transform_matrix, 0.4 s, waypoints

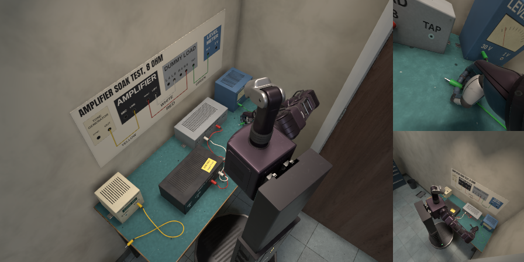R 426 -376 -1, 6 26 -96, 97 -25 0, 4, tips 14 27 90, 15 50 92, 5 37 62, -8 34 55, -18 33 50. Base. Camera -247 457 1234, 51 -37 -78, -60 -80 -2
matrix: 0.246 0.967 0.065 0.426 0.933 -0.254 0.256 -0.376 0.264 -0.002 -0.965 -0.001; gripper: 0.004; thumb: 0.014 0.027 0.090; index: 0.015 0.050 0.092; middle: 0.005 0.037 0.062; ring: -0.008 0.034 0.055; little: -0.018 0.033 0.050
base: 0.000 0.000 0.000

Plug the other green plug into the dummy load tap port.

matrix: 0.246 0.967 0.065 0.427 0.933 -0.254 0.256 -0.376 0.264 -0.002 -0.965 -0.002; gripper: 0.000; thumb: 0.016 0.041 0.083; index: 0.018 0.036 0.083; middle: 0.005 0.037 0.059; ring: -0.008 0.034 0.053; little: -0.018 0.033 0.048
